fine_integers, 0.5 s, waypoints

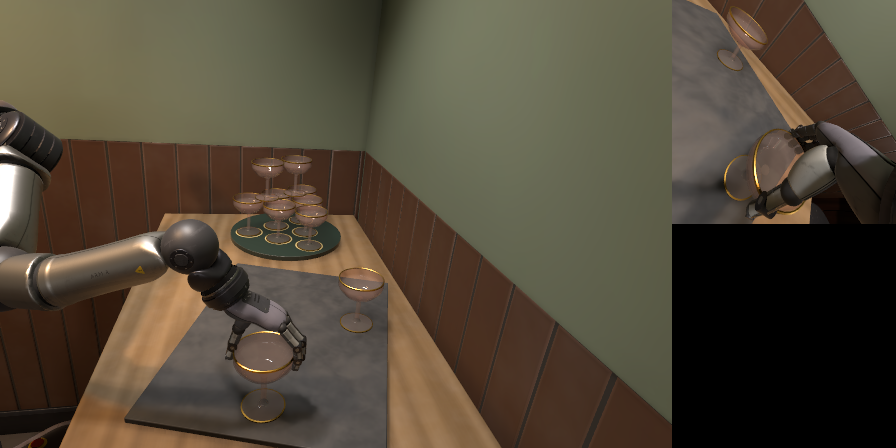R 151 -687 104, 0 1 -100, 65 -76 -1, 81, tips 12 -10 103, 18 90 104, 3 86 105, -11 84 102. Base. Camera -222 -1047 525, 77 52 -37, 59 -80 8
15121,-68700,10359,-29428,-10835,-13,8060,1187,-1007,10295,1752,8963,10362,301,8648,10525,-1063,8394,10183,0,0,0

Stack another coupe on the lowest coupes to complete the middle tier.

17130,-67387,15592,-29407,-11038,-69,7080,1272,1776,10623,1668,7377,10745,313,7522,10549,-1039,7889,10266,3,0,1
